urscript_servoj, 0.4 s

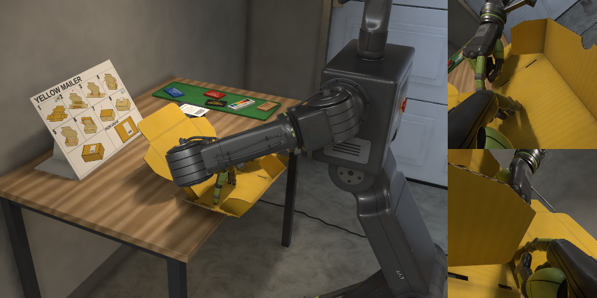R joints -4 41 -28 109 70 -19 -54, 417 -131 816, 49 27 -83, 44 75 50, 0, tips 33 78 94, 29 111 121, 6 40 64, -10 38 58, -22 38 54. L joints 70 36 -105 100 -91 32 147, 386 30 815, 0 -3 -100, -2 100 -3, 96, tips 15 11 123, 21 -105 125, 4 -106 125, -13 -107 122, -28 -103 103. Torso joints 464. Base. Camera -175 1158 1655, 39 -78 -48, -89 -45 1
servoj([-0.0689, 0.7206, -0.4887, 1.9066, 1.2133, -0.3385, -0.9467]) # right
rq_move(255) # right
set_thumb([0.033, 0.078, 0.094]) # right
set_index([0.029, 0.111, 0.121]) # right
set_middle([0.006, 0.040, 0.064]) # right
set_ring([-0.010, 0.038, 0.058]) # right
set_little([-0.022, 0.038, 0.054]) # right
servoj([1.2253, 0.6201, -1.8321, 1.7386, -1.5810, 0.5601, 2.5701]) # left
rq_move(0) # left
set_thumb([0.015, 0.011, 0.123]) # left
set_index([0.021, -0.105, 0.125]) # left
set_middle([0.004, -0.106, 0.125]) # left
set_ring([-0.013, -0.107, 0.122]) # left
set_little([-0.028, -0.103, 0.103]) # left
set_torso([0.464])
set_base([0.000, 0.000, 0.0000])

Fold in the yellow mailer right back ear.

servoj([-0.1487, 0.6076, -0.3988, 1.9354, 0.9658, -0.3737, -0.7960]) # right
set_thumb([0.033, 0.078, 0.095]) # right
set_index([0.029, 0.110, 0.122]) # right
set_middle([0.005, 0.040, 0.064]) # right
set_ring([-0.010, 0.037, 0.059]) # right
set_little([-0.022, 0.038, 0.055]) # right
servoj([1.2177, 0.6104, -1.8424, 1.7223, -1.5861, 0.5667, 2.5713]) # left
rq_move(25) # left
set_thumb([0.015, 0.007, 0.124]) # left
set_index([0.021, -0.105, 0.124]) # left
set_middle([0.004, -0.102, 0.127]) # left
set_little([-0.028, -0.104, 0.102]) # left
set_base([0.000, 0.000, -0.0003])
